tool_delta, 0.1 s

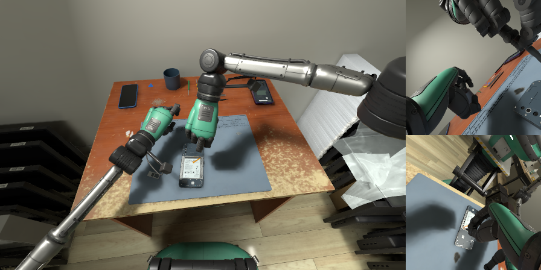R 5 413 283, -11 99 10, -17 8 -98, 0, tips 12 38 124, 21 48 122, 4 54 123, -9 33 67, -19 34 62. L -94 433 401, 26 63 73, -38 76 -52, 10, tips 17 -29 107, 18 -65 108, 6 -43 74, -10 -40 66, -21 -40 60. Base. Head 0 44. Camera 1258, 0 80 60, 100 0 0

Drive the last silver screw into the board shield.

R500501501501502506501t499508497i500499500m501495497r500500500l501500500 L500500500500500500499t500500500i500501500m500500500r500500499l500500500 B500500500 E500500
